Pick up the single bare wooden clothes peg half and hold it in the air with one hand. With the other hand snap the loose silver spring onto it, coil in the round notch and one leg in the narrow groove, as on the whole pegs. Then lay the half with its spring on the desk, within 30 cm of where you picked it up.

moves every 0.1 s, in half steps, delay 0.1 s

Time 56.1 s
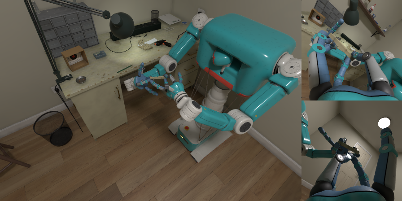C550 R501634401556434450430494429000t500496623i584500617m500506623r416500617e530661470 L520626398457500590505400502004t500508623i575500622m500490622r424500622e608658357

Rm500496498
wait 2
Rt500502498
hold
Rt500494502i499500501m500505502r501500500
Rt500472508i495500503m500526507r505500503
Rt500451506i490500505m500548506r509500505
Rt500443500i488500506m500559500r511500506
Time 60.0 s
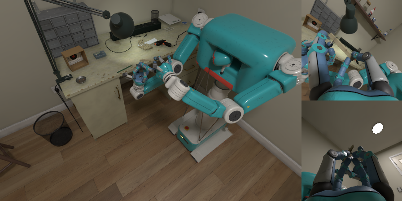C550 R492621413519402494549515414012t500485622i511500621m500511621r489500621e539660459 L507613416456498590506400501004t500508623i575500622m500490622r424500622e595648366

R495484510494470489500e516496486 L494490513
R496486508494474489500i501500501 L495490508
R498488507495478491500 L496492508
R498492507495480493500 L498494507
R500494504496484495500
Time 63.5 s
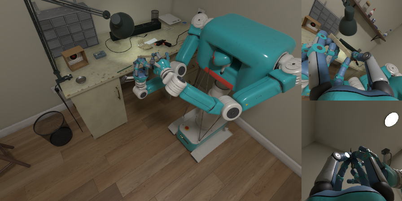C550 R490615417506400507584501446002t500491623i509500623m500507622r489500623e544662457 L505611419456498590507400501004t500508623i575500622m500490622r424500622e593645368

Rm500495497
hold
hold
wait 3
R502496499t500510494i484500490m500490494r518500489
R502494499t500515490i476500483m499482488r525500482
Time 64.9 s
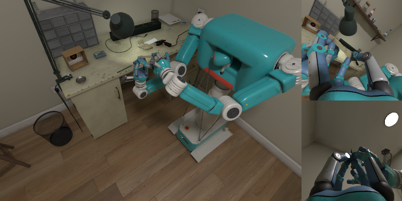C550 R490614416506400507584501446000t500492622i508500622m500505620r491500623e544661457 L505611419456498590507400501004t500508623i575500622m500491622r424500622e593645368

Rm499485490
hold
Rt500512492i482500489m499489493r520500487
Rt500504498i494500497m500496498r507500496
Rt500499500i501500500m500501500r499500500
R503498501t500499500i502500500m500502500r498500500
R503500501
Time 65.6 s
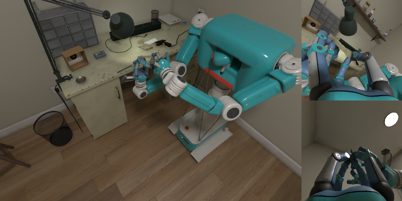C550 R490614416506400507584501446001t500491623i509500623m500505620r490500623e544661457 L505611419456498590507400501004t500508623i575500622m500490622r424500622e593645368

hold
hold
Ri499500499
Rm500499500r501500499
Rt500501499i499500500
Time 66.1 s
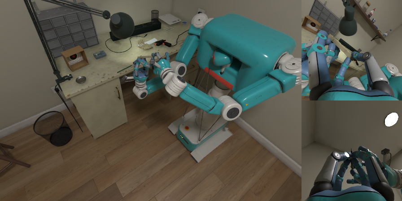C550 R490615416506400507584501446004t500490623i510500622m500507620r488500623e544661457 L505611419456498590507400501004t500508623i575500622m500490622r424500622e593645368

Rr502500499
Ri499500500
Rt500501499
R502498499502502499500
R500498500501514497500
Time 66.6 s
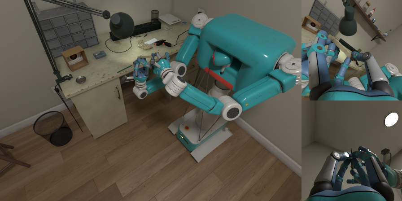C550 R490615416506400507584501446004t500490622i510500623m500507620r488500623e544662457 L505611419456498590507400501004t500508623i575500622m500490622r424500622e593645368

R501498502501528497500
R500496500501534497500i498500499m500499499e501504504
R500498500500534496500t500502499
R501498502500534496500r503500499
R502498499501534497500m500498499e503506508
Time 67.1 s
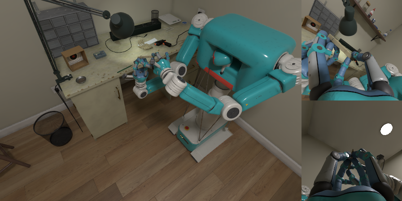C550 R490615416504400505567499426004t500490622i511500623m500507620r487500623e546663457 L505611419456498590507400501004t500508623i575500622m500490622r424500622e593645368

R501496497503534497500i496500498
R502498499503536497500r506500498e503508508
R504496499501536497500i493500497r508500497
R502496499501536497500t500500501i492500496r507500497e501506504 Lm500523484
R502498499500534496500t500499501i491500496m500500501
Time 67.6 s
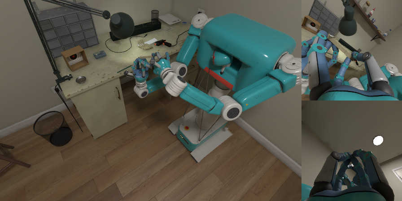C550 R489615416502400502542499409001t500491621i513500624m500506620r489500623e546664459 L505611419456498590507400501004t500508623i575500622m500490622r424500622e593645368

R501498502500534496500i495500497m500501501r500500499e504506505
R501496502501534497500t500499500i500500499m500502501r499500500
R501498502501532497500t500498501i502500501m500503502r498500501e500506506
R500498500501520497500i503500501m500504502
Ri502500501
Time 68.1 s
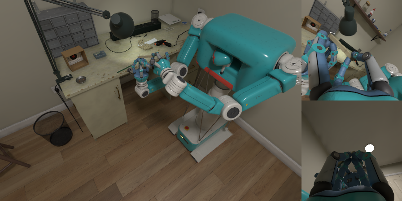C550 R489615416499400501511499401004t500490622i510500622m500508621r490500622e547666460 L505611419456498590507400501004t500508623i575500622m500490622r424500622e593645368

hold
hold
hold
Rm500501500
Rr499500500
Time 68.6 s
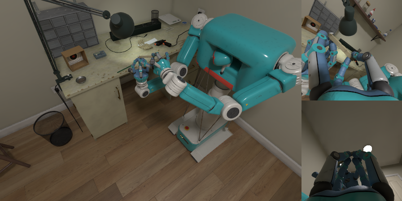C550 R489615416498400501508499400008t500489623i511500623m500510622r489500623e547666460 L505611419456498590507400501004t500508623i575500622m500490622r424500622e593645368

Rt500499500m500501501
R501496502499500503500 L503498501499500503500
R501496502498500507500 L503500501498500507500
R500498500497500510500e482482492 L501504502499500509500
R500498500498500511500 L501506502498500511500
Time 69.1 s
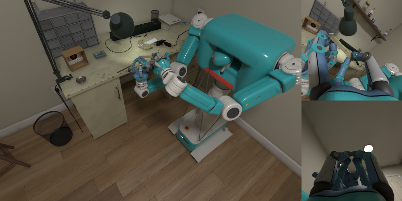C550 R489615416501400501508499400011t500488623i511500623m500512623r488500623e545664460 L505611419456497590510401502004t500508623i575500622m500490622r424500622e593646368

R500496500499500513500 L500504500499500513500
R499496503499502513500e474474493 L500504500499500513500
R501498502498502511500 L501504502498500511500
R504500500498500507500 L503502501498500507500
R503500501500500504500 L503500501500500504500
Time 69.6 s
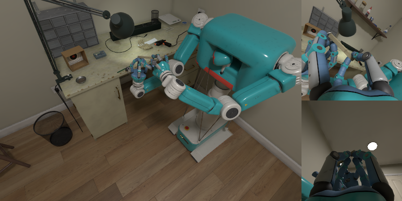C550 R489615416512401503508498400011t500488623i511500623m500512624r488500623e539658458 L505613419456493590521402503004t500508623i575500622m500490622r424500622e594648370

R503500501e501494491
R504500500e507496489
Re504498494
R503500501 L501496502
R503502501
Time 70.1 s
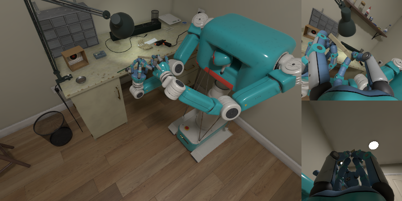C550 R489616416514401503508498400011t500488623i511500623m500512623r488500623e540657457 L505613419456493590522403503004t500508623i575500622m500490622r424500622e594648370

hold
R501500502
R501502502
R501502502
hold
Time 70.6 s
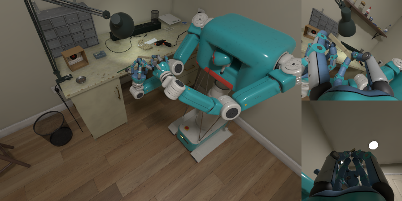C550 R489617416513401503508498400011t500488623i511500623m500512623r488500623e539657457 L505613419456493590522403503004t500508623i575500622m500490622r424500622e594648370

hold
R501496502
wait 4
Rt500502499i498500499m500497498r503500499
Rt500504498i496500498m500494497r505500497
Rt500501500i499500500m500498499r502500499
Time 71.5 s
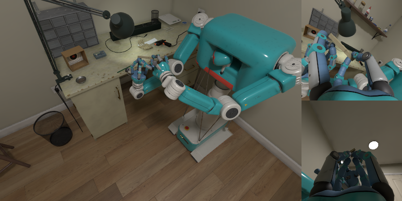C550 R489617416513401503508498400010t500488623i511500623m500511623r488500623e539657457 L505613419456493590522403503004t500508623i575500622m500490622r424500622e594648370

Rt500502499i497500499m500496498r503500498
hold
Rt500502499m500497499
hold
Rr502500500
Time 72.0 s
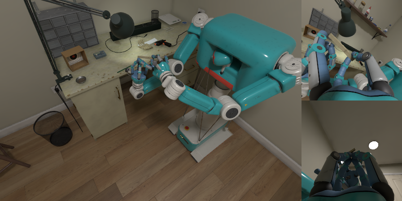C550 R489617416513401503508498400003t500491622i508500621m500507621r491500621e539657457 L505613419456493590522403503004t500508623i575500622m500490622r424500622e594648370

hold
R503496501500502500500 L503496501
R503496501500508500500t500500502i501500502m500502502r499500502 L503492501
R501498502498518501500t500501500i499500500m500498500r501500500 L501490502
R501498502498526501500i497500499m500497499r503500499 L501490502499498498500
